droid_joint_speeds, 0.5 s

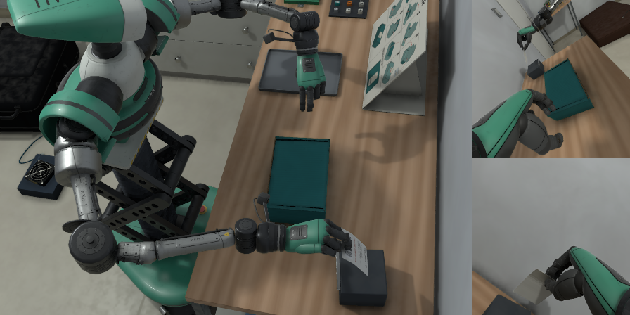R joints 73 63 -77 92 -23 -17 105, 700 -284 215, 74 15 -65, 64 12 76, 0, tips 14 41 123, 22 50 125, 5 51 125, -10 43 56, -22 42 51. L joints 65 52 -49 99 93 -75 -32, 512 167 175, -1 -1 -100, -35 94 -1, 44, tips 15 -17 124, 24 -76 125, 6 -76 126, -10 -40 66, -22 -39 60. Torso joints 250. Base. Camera 744 -859 1290, -26 56 -79, 95 29 -11

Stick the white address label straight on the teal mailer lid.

[0.06, -0.05, -0.15, 0.63, 0.22, -0.73, -0.26, 1.00, 0.000, 0.000, 0.000, 0.000, 0.000, 0.000, 0.000, 0.000, 0.000, 0.000, 0.000, 0.000, 0.000, 0.000, 0.000, 0.00, 0.00, 0.00, 0.00, 0.00, 0.00, 0.00, 0.54, 0.000, 0.000, 0.000, 0.000, 0.000, 0.000, 0.000, 0.000, 0.000, 0.000, 0.000, 0.000, 0.000, 0.000, 0.000, -0.001, 0.000, 0.000, 0.000]
